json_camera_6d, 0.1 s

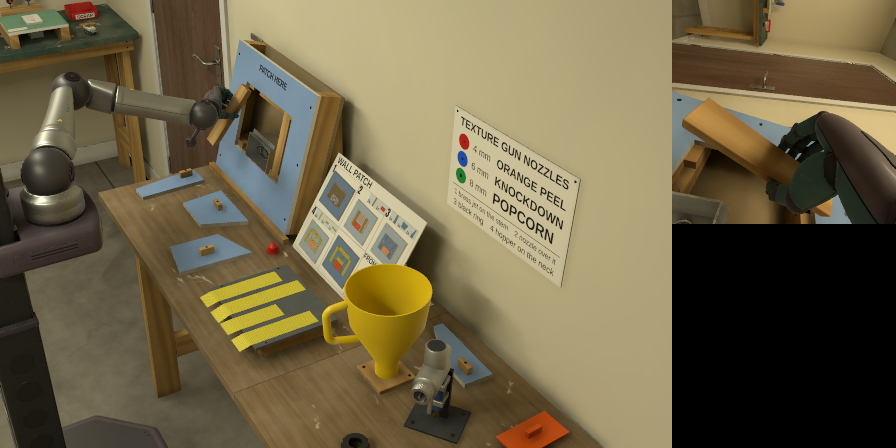R -319 -341 2548, 59 7 81, -61 -61 50, 33, tips 15 21 124, 21 69 126, 4 69 125, -12 68 122, -28 65 109. Base. Camera 1334, 1 -85 -53
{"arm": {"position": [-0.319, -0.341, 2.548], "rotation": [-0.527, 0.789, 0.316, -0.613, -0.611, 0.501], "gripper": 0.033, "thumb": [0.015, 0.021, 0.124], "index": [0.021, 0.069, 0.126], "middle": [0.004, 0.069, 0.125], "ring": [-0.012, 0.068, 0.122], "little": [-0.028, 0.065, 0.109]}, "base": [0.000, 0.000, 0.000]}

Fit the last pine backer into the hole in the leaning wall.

{"arm": {"position": [-0.305, -0.334, 2.567], "rotation": [-0.301, 0.902, 0.309, -0.724, -0.427, 0.542], "gripper": 0.018, "thumb": [0.015, 0.043, 0.118], "index": [0.021, 0.056, 0.123], "middle": [0.004, 0.063, 0.123], "ring": [-0.013, 0.064, 0.121], "little": [-0.028, 0.065, 0.109]}, "base": [0.000, 0.000, 0.000]}
